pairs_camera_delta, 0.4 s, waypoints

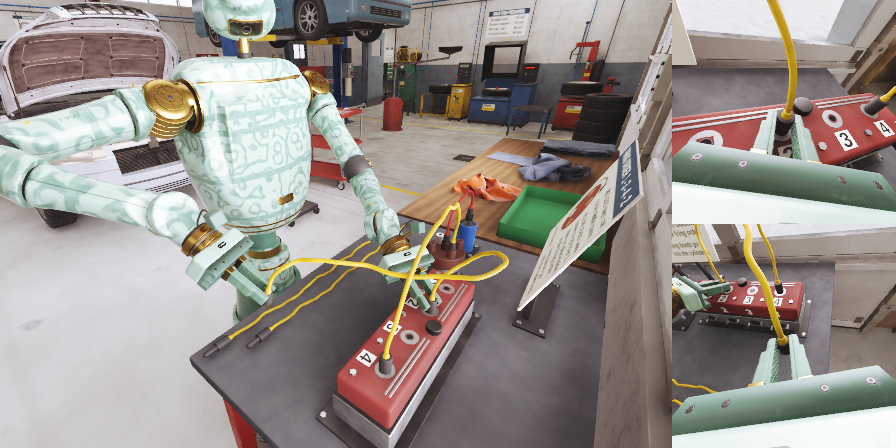R -126 120 554, 76 65 4, -32 43 -85, 15. L 195 162 658, 40 76 -51, -90 22 -38, 20. Base. Camera 588, -2 -89 -46

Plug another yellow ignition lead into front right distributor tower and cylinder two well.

R: position x=+0 y=+0 z=+0 rotation rx=-0.1 ry=-0.1 rz=+0.1 grip=-15 | L: position x=+0 y=+1 z=+0 rotation rx=+0.5 ry=-0.2 rz=+0.2 grip=+14 | base forward=+0 left=-1 turn_left=+0.0
